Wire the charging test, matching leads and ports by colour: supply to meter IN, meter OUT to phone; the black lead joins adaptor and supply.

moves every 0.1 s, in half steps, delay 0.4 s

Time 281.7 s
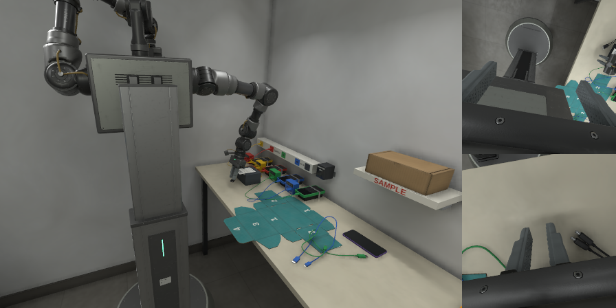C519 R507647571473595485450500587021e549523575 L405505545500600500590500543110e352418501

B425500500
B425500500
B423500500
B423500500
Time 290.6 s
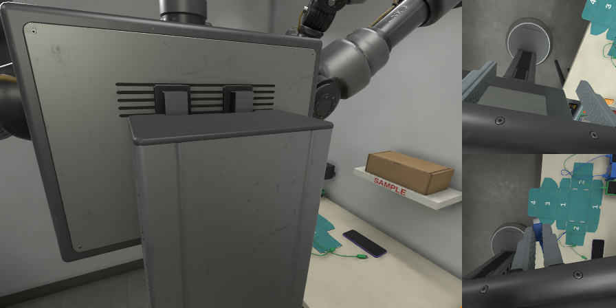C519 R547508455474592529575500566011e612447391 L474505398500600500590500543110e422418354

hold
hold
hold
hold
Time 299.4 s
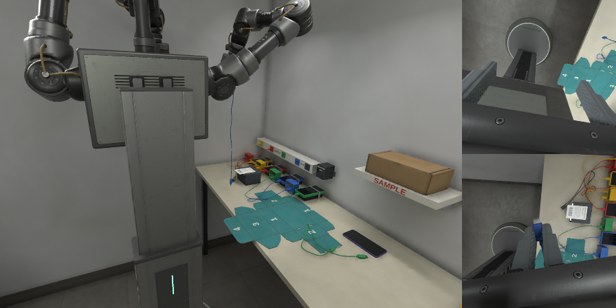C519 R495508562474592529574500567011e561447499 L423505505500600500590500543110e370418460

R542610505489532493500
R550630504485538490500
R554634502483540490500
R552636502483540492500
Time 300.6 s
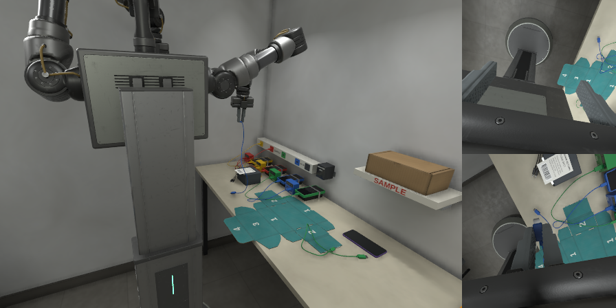C519 R515562563497599513598500518011e565468525 L423505505500600500590500543110e370418460

R579614493510548497500
R589608492517550494500
R593606492519550492500
R595606492519550490500
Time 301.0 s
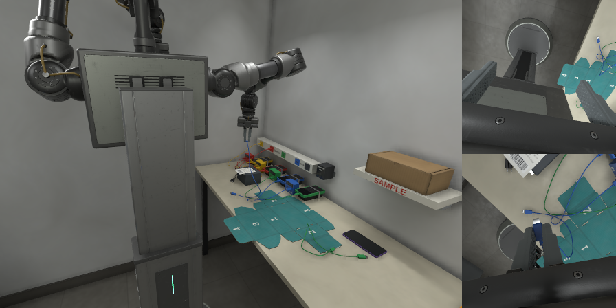C519 R524586563500600504600501493011e568487532 L423505505500600500590500543110e370418460

R597606493519550488500
R597606493519552488500
R591602494517550488500
R565576497511538491500
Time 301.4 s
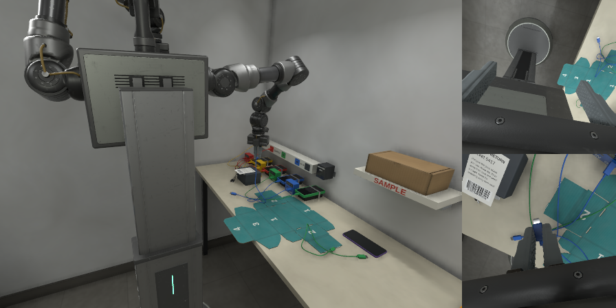C519 R542612561505599511591500458011e571495530 L423505505500600500590500543110e370418460

R538548502507526495500
R519528506502516496500
R513526508502514498500
R517526506502514498500e504538482
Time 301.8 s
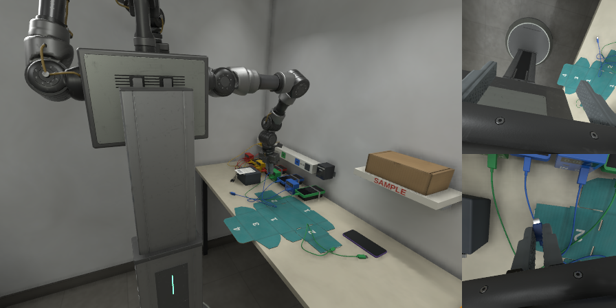C519 R559630560516597517574500432011e572509529 L423505505500600500590500543110e370418460

R522528504502516498500e505544476
R524530501500518498500e505546472
R524532505502520498500e501550476
R521536508502522500500e496556477
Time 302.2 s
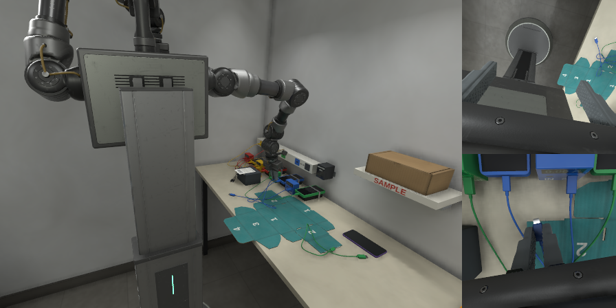C519 R567641560523596517560500420011e572518528 L423505505500600500590500543110e370418460

R519534506500520500500e494554481
Re495534489
hold
hold
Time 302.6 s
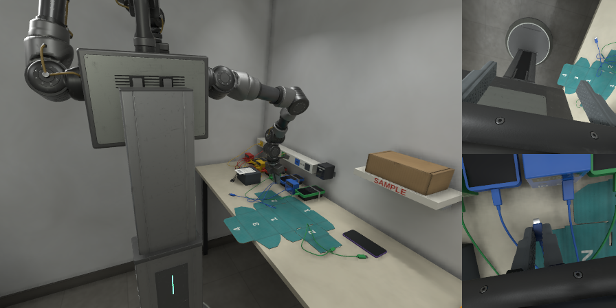C519 R571647561526595515550500414011e573527523 L423505505500600500590500543110e370418460

hold
hold
hold
hold
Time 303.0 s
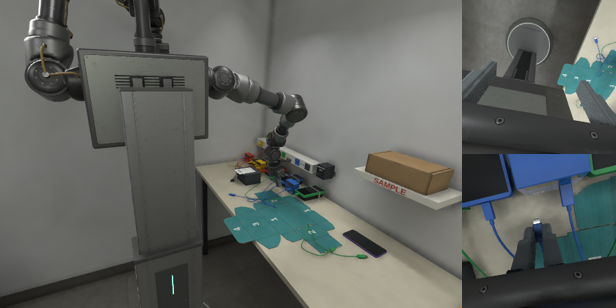C519 R574652562527595513542500409011e572534520 L423505505500600500590500543110e370418460

hold
R508502501
R518506502
R532510502
R538512504
R538510506
R529506509
R525502509502500498500
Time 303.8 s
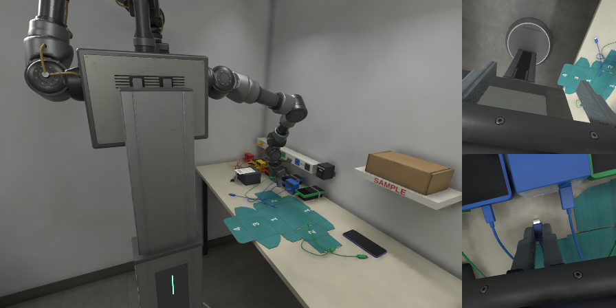C519 R575652562527595513542500409011e572534520 L423505505500600500590500543110e370418460

R523500509502500496500
R523500511
R521500510
hold
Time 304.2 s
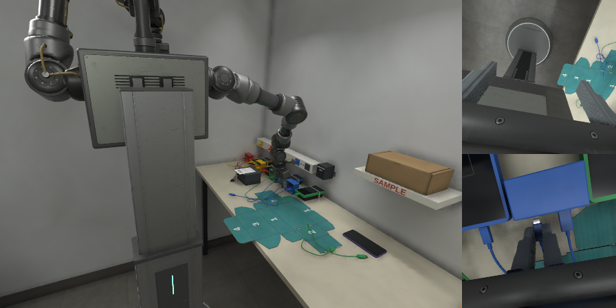C519 R582654563527595513542500409011e572536519 L423505505500600500590500543110e370418460

hold
hold
hold
R511500507
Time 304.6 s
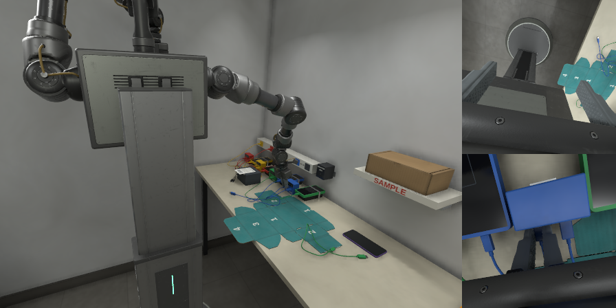C519 R584654564527595513543500409011e572537519 L422505504500600500590500544110e370418460

R506500505500500498500
R502500502
R498500500500500500500
R496500500
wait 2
R496500498500500502510
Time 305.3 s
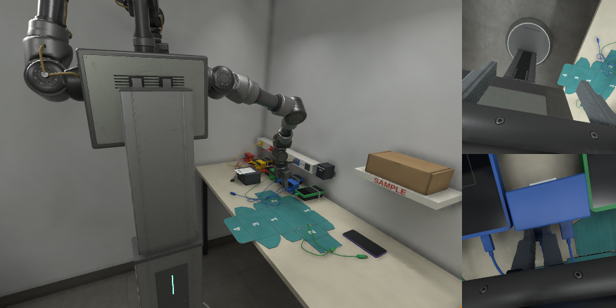C519 R584654564527595513542500409011e572536519 L423505505500600500590500543110e370418460

R496500498500500502509
hold
hold
R496490498
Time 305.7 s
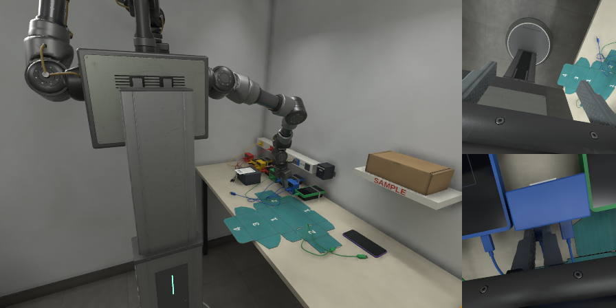C519 R584654564528595513542500409011e572536519 L423505505500600500590500543110e370418460

R489476495
R469462491500492500500
R440458481500480500500
R416464479500458500504
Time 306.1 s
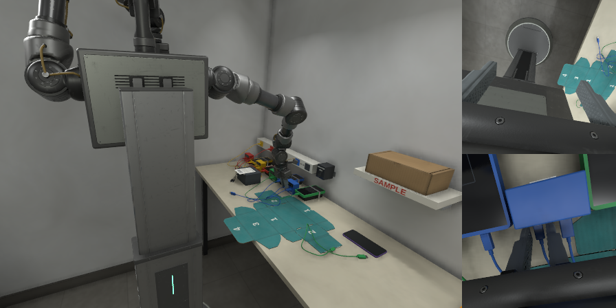C519 R584654564527595513542500409020e572536519 L423505505500600500590500543110e370418460

R400480481500434500500
R395494486500416500500
R393504486500408500500
R395504488500404500500
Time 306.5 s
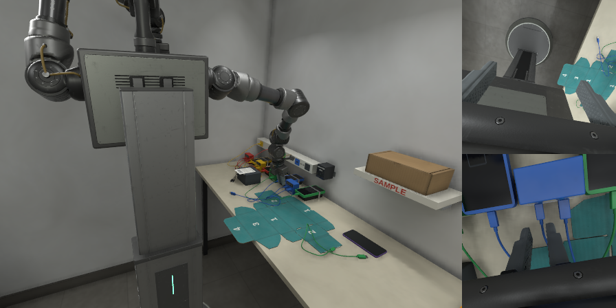C519 R576647561526595515550500414020e574528521 L423505505500600500590500543110e370418460

R395504486500402500500
R393504488500402500500
R393504484500404500500
R391504484502404500500
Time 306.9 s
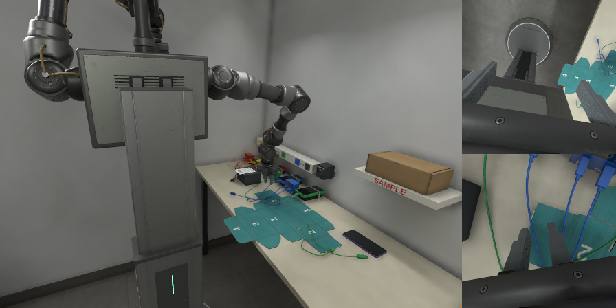C519 R555646558514595527589500454024e574524522 L423505505500600500590500543110e370418460

R393504482500402500500
R395504482500404500500
R397502483500406500500
R413502482500420502500
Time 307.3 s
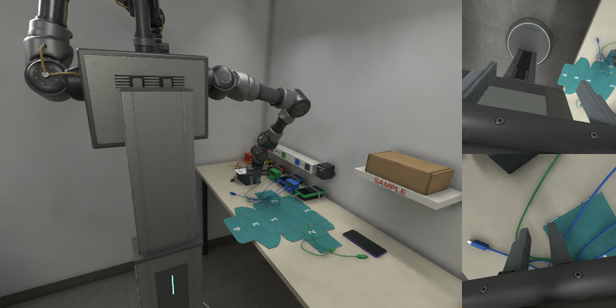C519 R535647555495595530598500518024e574528520 L423505505500600500590500543110e370418460

R437502487500440500500
R463502492500464500500
R482500496500484500500
hold
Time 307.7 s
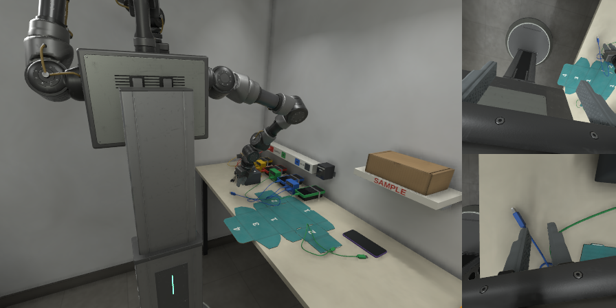C519 R514647552478595521568499573024e572535520 L423505505500600500590500543110e370418460

hold
hold
hold
hold
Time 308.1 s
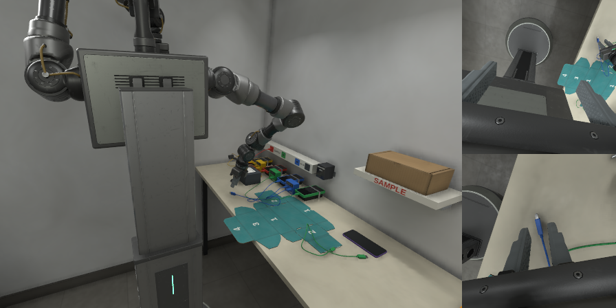C519 R507648550473595516550500587024e570540520 L423505505500600500590500543110e370418460

R500512500500500500496
R500526498
R498542498
R498548496
R498544498
R500534498
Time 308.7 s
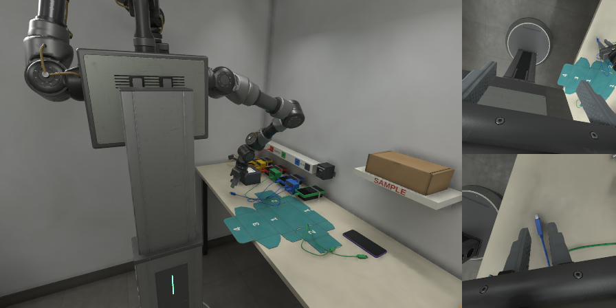C519 R507649550473595516550500587024e570540520 L423505505500600500590500543110e370418460

R500522500
R500514500
hold
hold
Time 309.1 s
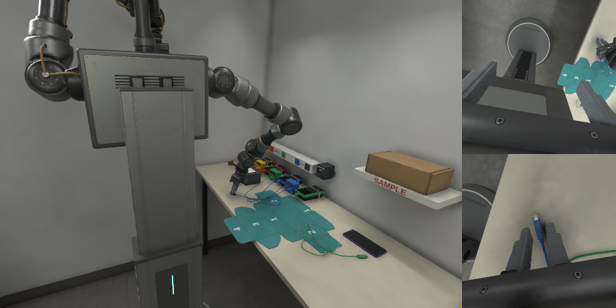C519 R507657550473595516550500587020e568548517 L423505505500600500590500543110e370418460

hold
R500500500500500500480
hold
hold
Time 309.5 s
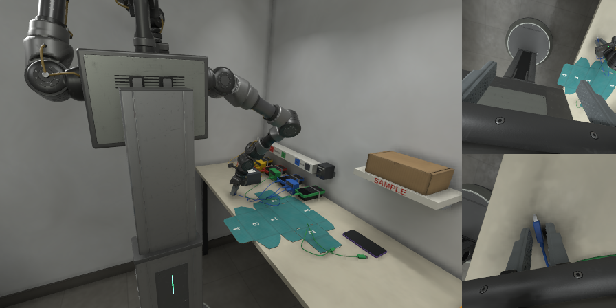C519 R507660550473595516550500587020e567551517 L423505505500600500590500543110e370418460

hold
hold
hold
R500498500513500491500
R500496500528500483500
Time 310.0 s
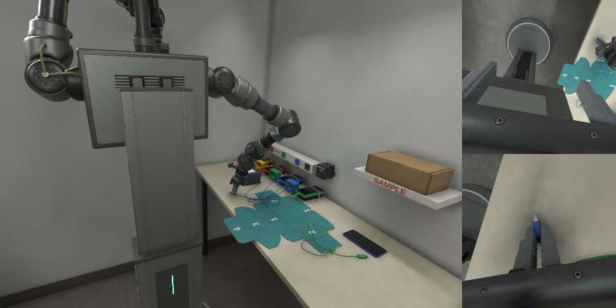C519 R507660550473595516550500587007e567551517 L423505505500600500590500543110e370418460

R498494498536500480500
R498492498539500478500
R498492498537500478500
R500494500537500478500
R500494500539500478500
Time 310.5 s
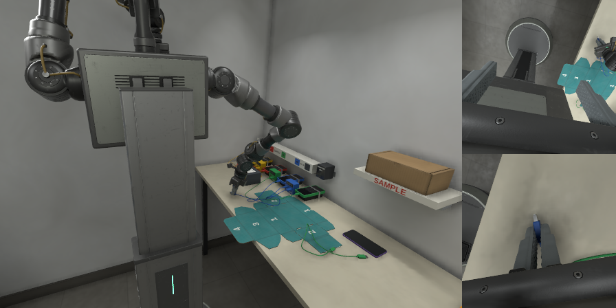C519 R507660550476595520550494587007e567551514 L423505505500600500590500543110e370418460

R502496500539502478500
R502498498539502476500
R502498500539500476500
R500498498539500476500
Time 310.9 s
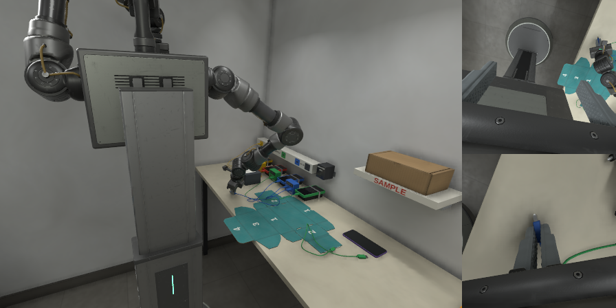C519 R507658550490588546546463581007e566558505 L423505505500600500590500543110e370418460

R500498500537500478517
R500500500526502485500
R500500500
R498504498502500498500
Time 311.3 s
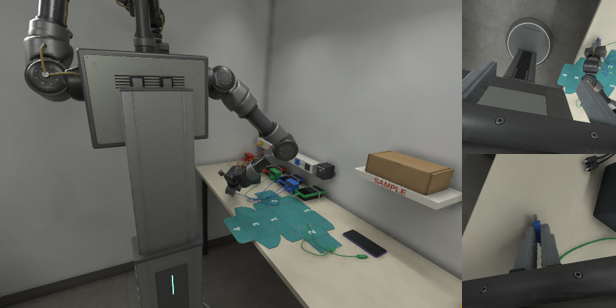C519 R507658550502575567539438568007e558572490 L423505505500600500590500543110e370418460

R498504498496498502500
R498498498485498508500e529476527
R498492498472500517500
R498484500463500522500
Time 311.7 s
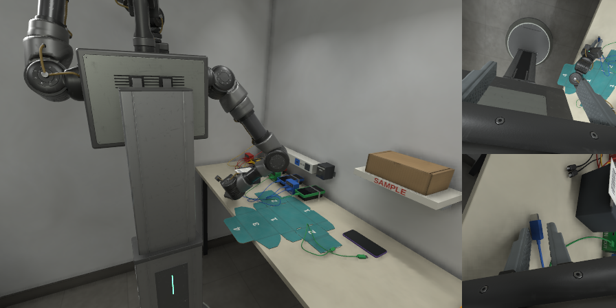C519 R508657550510561579532423555023e550580482 L423505504500600500590500543110e370418460

R498478502461500524500
R498476502461500522500
R498478502463500522500
R500478500463500522500
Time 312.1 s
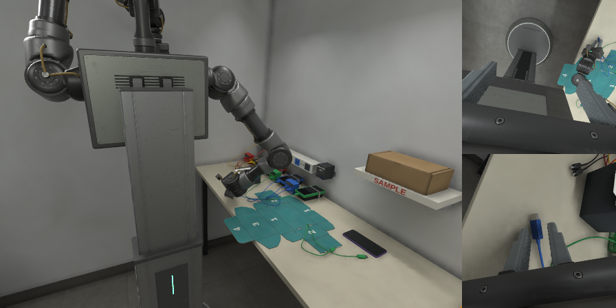C519 R507657550507568573536430562024e554576487 L423505505500600500590500543110e370418460

R500478500461498522500
R502478498459498522500
R502478498459500524500
R502478498461500524500
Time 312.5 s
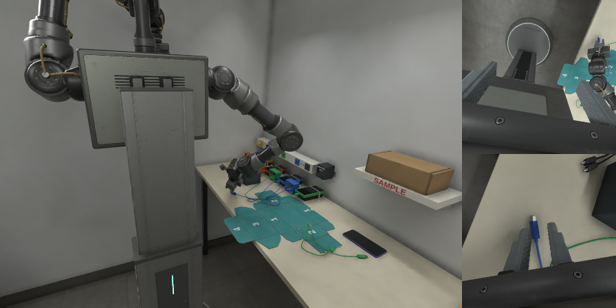C519 R507653550496584554544453576024e566560502 L423505505500600500590500543110e370418460

R502480498464500520500
R502486498474500513500
hold
R500498498496500502500
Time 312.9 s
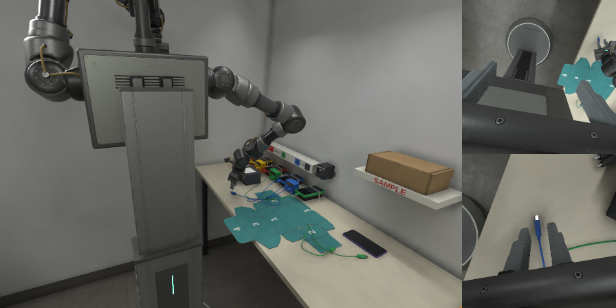C519 R507649550482593532549480585024e570544516 L423505505500600500590500543110e370418460

hold
R500500500
R500508500500502500496
R498520504500504500500
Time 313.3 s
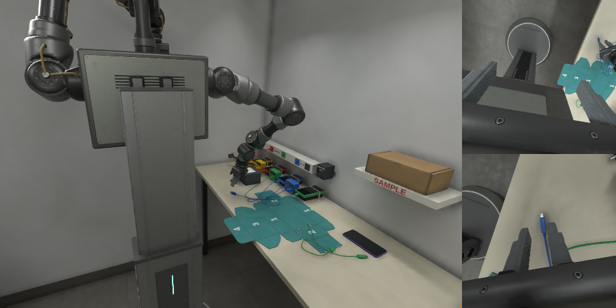C519 R507646550473595516550500587024e571538522 L423505505500600500590500543110e370418460

R497536506500508500500
R497552508500512500500
R499554508500510500500
R500546504500506500500
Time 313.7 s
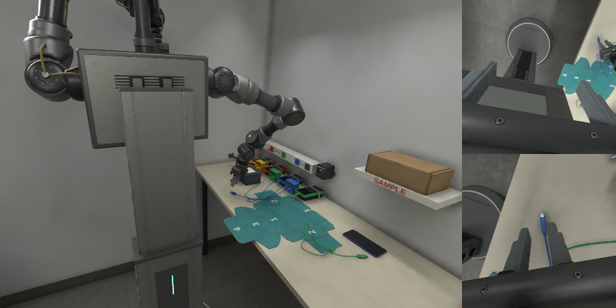C519 R507646550473595515550500586024e570538522 L423505505500600500590500543110e370418460

R500530502
R500520500
R500510500
hold
